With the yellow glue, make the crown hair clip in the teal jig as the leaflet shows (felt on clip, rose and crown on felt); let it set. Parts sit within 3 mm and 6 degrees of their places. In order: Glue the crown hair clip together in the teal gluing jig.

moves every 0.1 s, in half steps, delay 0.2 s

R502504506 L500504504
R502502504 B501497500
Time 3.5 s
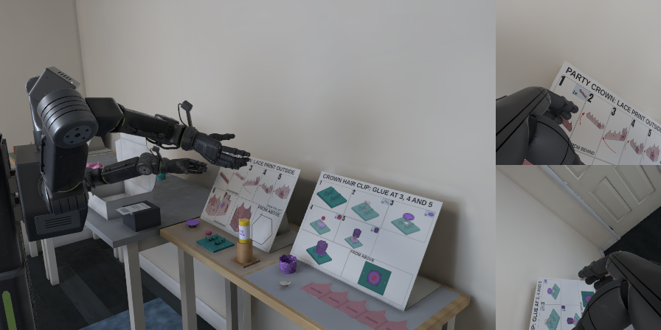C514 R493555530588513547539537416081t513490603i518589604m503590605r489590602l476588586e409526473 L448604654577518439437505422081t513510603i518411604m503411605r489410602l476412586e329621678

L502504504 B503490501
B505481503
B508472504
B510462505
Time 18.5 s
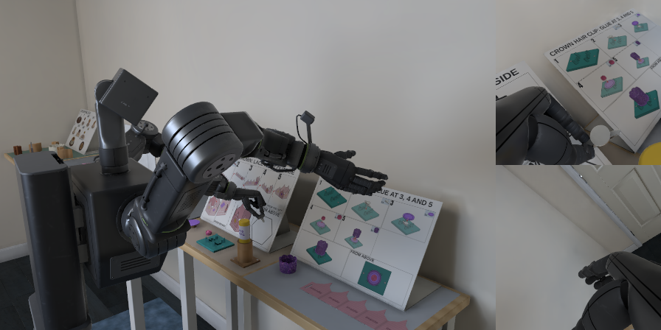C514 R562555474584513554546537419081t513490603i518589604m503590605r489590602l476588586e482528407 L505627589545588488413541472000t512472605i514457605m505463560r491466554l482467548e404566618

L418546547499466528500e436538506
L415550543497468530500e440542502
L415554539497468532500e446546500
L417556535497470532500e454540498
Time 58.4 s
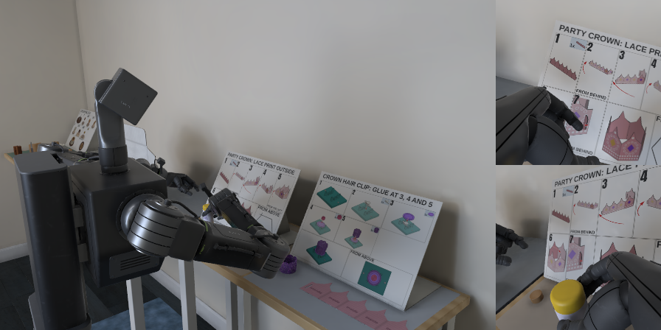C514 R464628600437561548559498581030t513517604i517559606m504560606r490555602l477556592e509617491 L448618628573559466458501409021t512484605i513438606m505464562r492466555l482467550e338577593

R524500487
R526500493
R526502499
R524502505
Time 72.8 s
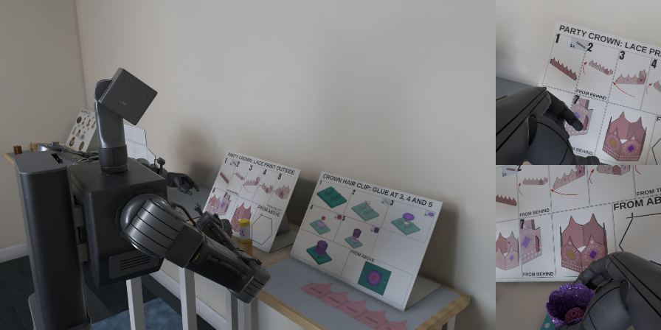C514 R468647603460561569586498552047t513510605i518570605m503569605r489565602l477565592e496632492 L448618628573559466458501409021t512484605i513438606m505464562r492466555l482467550e338577593

Rt500497500i500503500m500503500r500504500l500503500
Rt500494500i500505500m500506500r500507500l500507500
Rt500491500i500508500m500509500r500512500l500514498
hold
hold
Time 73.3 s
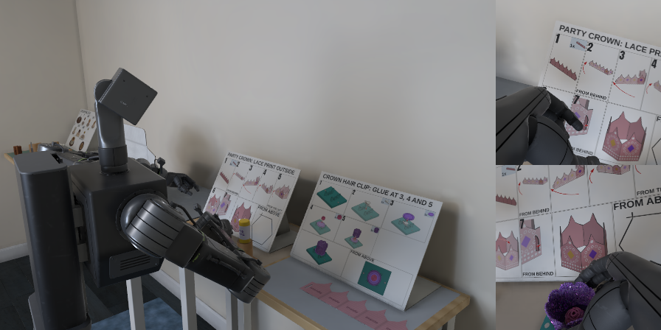C514 R468647603460561568586498552056t513505605i518574605m503574605r489571602l477571592e496632492 L448618628573559466458501409021t512484605i513438606m505464562r492466555l482467550e338577593

hold
hold
Rr501501500
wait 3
R502500496
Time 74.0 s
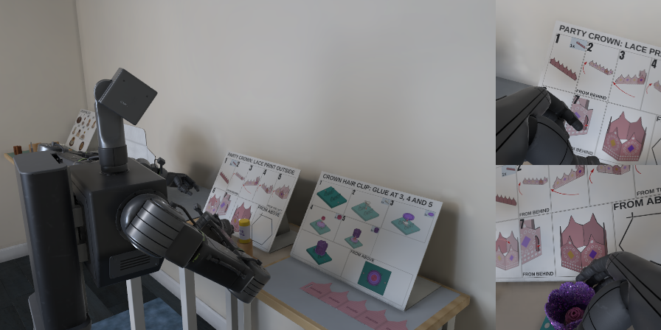C514 R468647603460561569586498552069t513499605i518580605m503580605r490580602l477581590e496632492 L448618628573559466458501409021t512484605i513438606m505464562r492466555l482467550e338577593

R507490484
R515478471e528488485
R521462465e535482481
R521448469500502500500e534476487
R516428489502502502500e524466509
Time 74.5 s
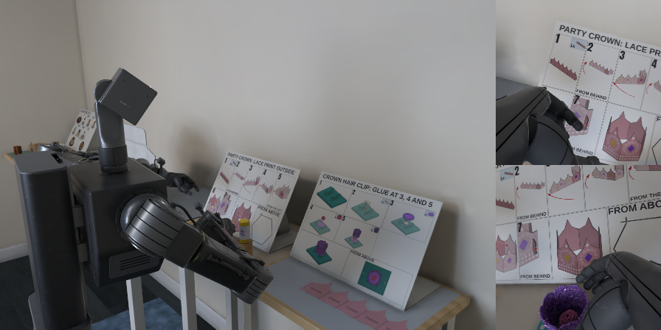C514 R471643599460561569586498552069t513499605i518580605m503580605r490580602l477581590e500631489 L448618628573559466458501409021t512484605i513438606m505464562r492466555l482467550e338577593

R510410512502504502500e517456531
R517398521e517446541
R529396515500504502500e521442535
R542396499500504502500e529442517
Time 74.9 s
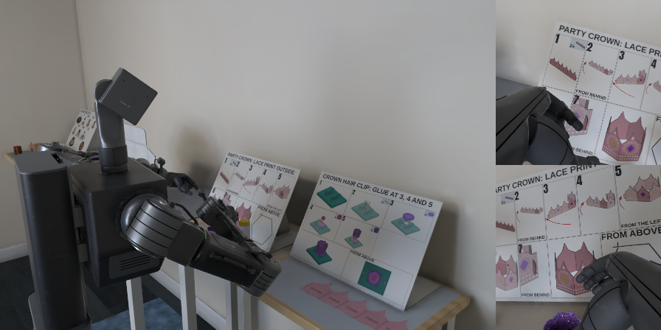C514 R474628600461560570587498550069t513499605i518580605m503580605r490580602l477581590e504624492 L448618628573559466458501409021t512484605i513438606m505464562r492466555l482467550e338577593

R550400486502504502500e542430505
R549404480502504502500e556406494
R545408482502504502500e556396492
R536422489e542402497
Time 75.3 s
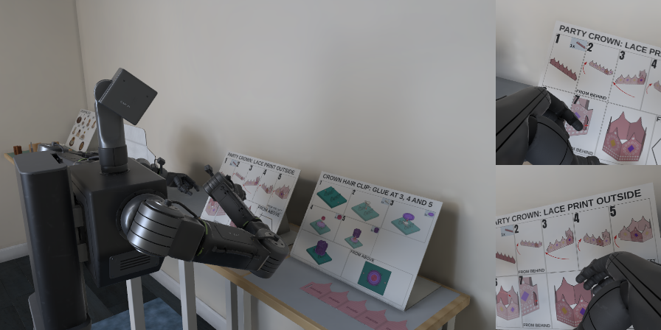C514 R482610599462559571588499548069t513499605i518580605m503580605r490580602l477581590e511612493 L448618628573559466458501409021t512484605i513438606m505464562r492466555l482467550e338577593

R524438495e528420499
R512464498e514448502
R506484498e506472502
hold
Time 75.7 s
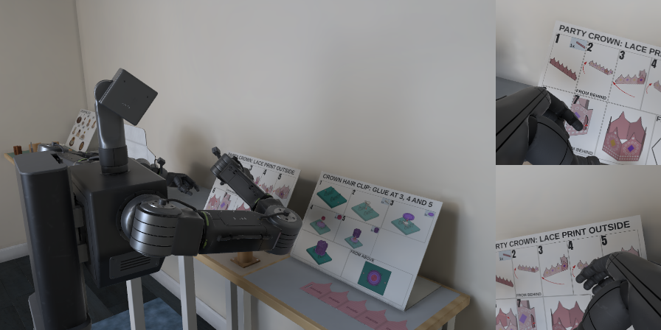C514 R487598598463559572589500546069t513499605i518580605m503580605r490580602l477581590e517598492 L448618628573559466458501409021t512484605i513438606m505464562r492466555l482467550e338577593

hold
hold
hold
hold
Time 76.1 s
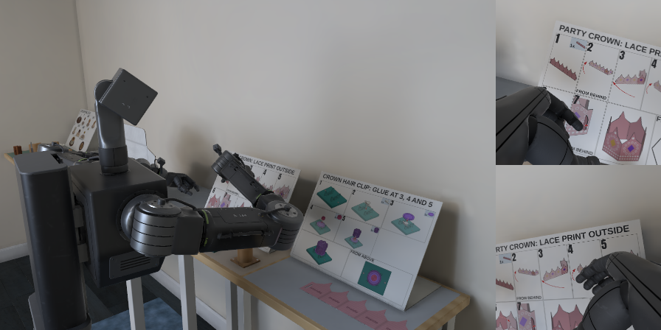C514 R487598598463559572589500546069t513499605i518580605m503580605r490580602l477581590e517597492 L448618628573559466458501409021t512484605i513438606m505464562r492466555l482467550e338577593

hold
hold
hold
hold
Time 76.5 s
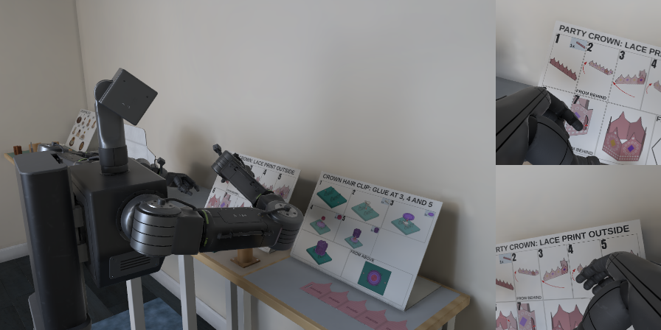C514 R487598598463559572589500546069t513499605i518580605m503580605r490580602l477581590e517597492 L448618628573559466458501409021t512484605i513438606m505464562r492466555l482467550e338577593

hold
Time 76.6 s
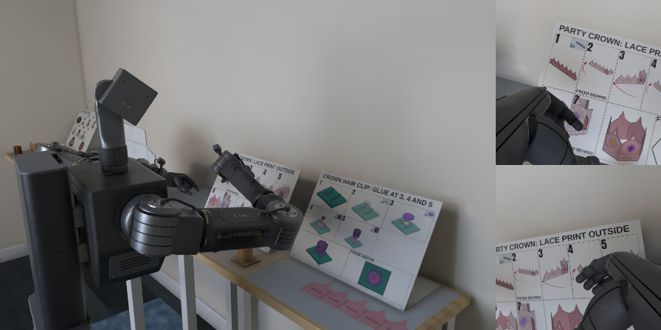C514 R487598598463559572589500546069t513499605i518580605m503580605r490580602l477581590e517597492 L448618628573559466458501409021t512484605i513438606m505464562r492466555l482467550e338577593

hold
hold
hold
hold
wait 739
done
